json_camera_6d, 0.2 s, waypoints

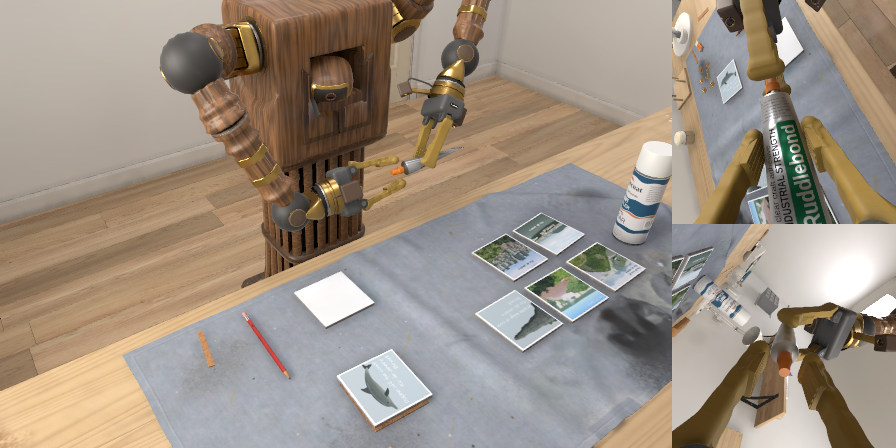R 108 -96 1069, 90 -35 27, -31 -93 -17, 30. L 168 -124 1088, -34 94 -5, -33 -7 94, 33. Camera 731, 0 -81 -58
{"right": {"position": [0.108, -0.096, 1.069], "rotation": [-0.312, -0.065, 0.948, -0.314, -0.934, -0.168], "gripper": 0.030}, "left": {"position": [0.168, -0.124, 1.088], "rotation": [-0.881, -0.340, -0.330, -0.326, -0.069, 0.943], "gripper": 0.033}}

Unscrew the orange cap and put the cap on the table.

{"right": {"position": [0.109, -0.096, 1.068], "rotation": [-0.412, -0.379, 0.829, -0.182, -0.857, -0.483], "gripper": 0.030}, "left": {"position": [0.169, -0.124, 1.088], "rotation": [-0.881, -0.340, -0.330, -0.327, -0.068, 0.943], "gripper": 0.024}}
